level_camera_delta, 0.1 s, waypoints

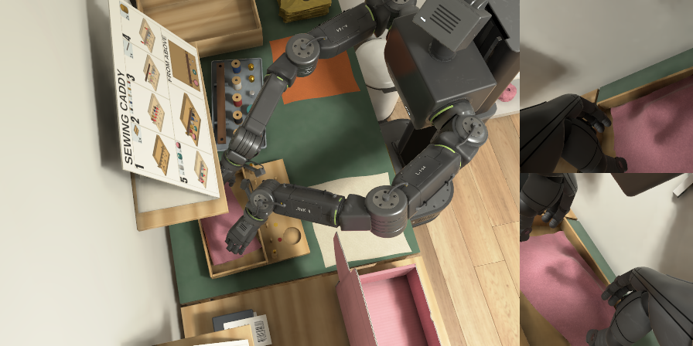R -167 1382 480, -2 100 -2, -82 -3 -58, 42, tips 13 12 104, 18 67 105, 3 67 105, -11 67 102, -23 69 92. L -116 1381 338, -2 100 -2, 71 3 70, 44, tips 13 -11 105, 18 -67 106, 3 -68 105, -10 -68 102, -23 -69 92. Base. Camera 1458, -4 93 36, 100 4 0

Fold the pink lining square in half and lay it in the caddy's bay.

R495518496500500500499t500501500i500500500m500500500l500499500 L494519498500502501501t500500500i500500500m500500500r500500500l500500500 B500500500
